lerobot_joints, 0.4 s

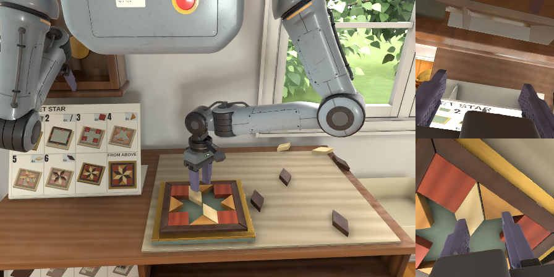R joints -18 31 -57 118 -3 -82 19, 122 -83 68, 0 0 -100, 72 -69 0, 43. L joints -18 14 8 144 84 -105 -77, 336 381 323, 56 0 -83, 0 -100 0, 94. Torso joints 567. Base. Camera -678 -65 595, 90 -5 -42, -5 -100 0
{"right_j1.pos": -18.1, "right_j2.pos": 31.3, "right_j3.pos": -57.4, "right_j4.pos": 118.1, "right_j5.pos": -2.8, "right_j6.pos": -82.2, "right_j7.pos": 19.2, "right_grip.pos": 46, "left_j1.pos": -17.7, "left_j2.pos": 14.3, "left_j3.pos": 7.8, "left_j4.pos": 143.6, "left_j5.pos": 83.6, "left_j6.pos": -105.3, "left_j7.pos": -76.8, "left_grip.pos": 100, "t1.pos": 566.6, "forward.pos": 0.0, "left.pos": 0.0, "turn_left.pos": 0.0}

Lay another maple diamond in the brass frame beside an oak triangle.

{"right_j1.pos": -35.2, "right_j2.pos": 20.9, "right_j3.pos": -21.7, "right_j4.pos": 120.9, "right_j5.pos": -17.8, "right_j6.pos": -80.1, "right_j7.pos": -4.0, "right_grip.pos": 56, "left_j1.pos": -17.7, "left_j2.pos": 14.4, "left_j3.pos": 7.9, "left_j4.pos": 143.6, "left_j5.pos": 83.5, "left_j6.pos": -105.3, "left_j7.pos": -76.8, "left_grip.pos": 100, "t1.pos": 566.6, "forward.pos": -0.1, "left.pos": -0.1, "turn_left.pos": 0.0}
